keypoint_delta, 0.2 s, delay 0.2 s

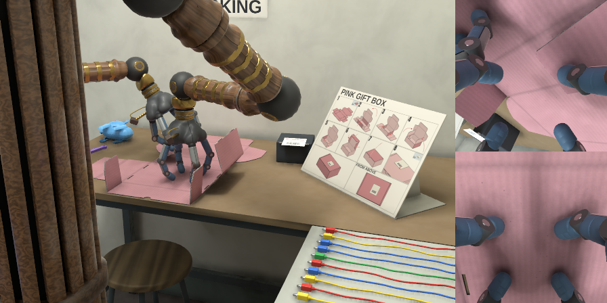R -136 606 1590, 0 100 -1, -41 1 91, 81, tips 0 -53 178, 48 0 177, 0 48 177, -48 0 177. L -157 543 1750, 54 83 -12, -81 55 18, 87, tips 0 52 179, 54 0 179, 0 -54 179, -55 0 179. Base. Camera 626, 0 32 95, 100 1 0

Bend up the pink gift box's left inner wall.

R500511499503501495497499507t500499501i505500502m500505503r494500502 L424432518497502502503497496t500502500i500500501m500500500r500500500 B500500500
